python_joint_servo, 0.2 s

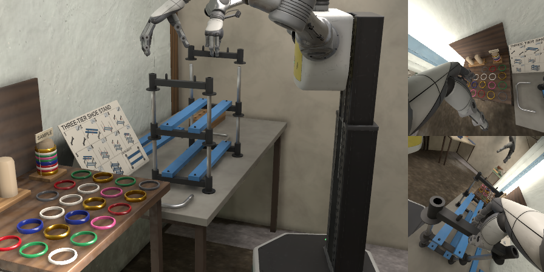R joints 96 95 -97 121 -50 48 131, 452 -234 460, 3 -1 -100, 23 97 -1, 16, tips 15 29 134, 26 61 136, 8 61 134, -11 47 60. L joints 88 94 -64 93 -90 86 -141, 572 434 581, -14 -5 -99, -94 -31 14, 104, tips 9 10 133, 25 -112 135, 6 -113 135, -11 -113 131. Torso joints 741. Base. Camera 356 2009 809, 6 -95 -31, -100 -7 0
right.servo_j([1.676, 1.650, -1.700, 2.106, -0.881, 0.830, 2.286])
right.gripper.move(0.016)
right.move_thumb(0.015, 0.029, 0.134)
right.move_index(0.026, 0.061, 0.136)
right.move_middle(0.008, 0.061, 0.134)
right.move_ring(-0.011, 0.047, 0.060)
left.servo_j([1.539, 1.632, -1.116, 1.625, -1.576, 1.501, -2.464])
left.gripper.move(0.104)
left.move_thumb(0.009, 0.010, 0.133)
left.move_index(0.025, -0.112, 0.135)
left.move_middle(0.006, -0.113, 0.135)
left.move_ring(-0.011, -0.113, 0.131)
torso.move(0.741)
base.move(0.000, 0.000, 0.000)

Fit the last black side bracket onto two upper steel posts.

right.servo_j([1.675, 1.649, -1.702, 2.108, -0.888, 0.823, 2.297])
right.gripper.move(0.001)
right.move_thumb(0.011, 0.054, 0.126)
right.move_index(0.024, 0.049, 0.131)
right.move_middle(0.006, 0.052, 0.129)
right.move_ring(-0.011, 0.046, 0.061)
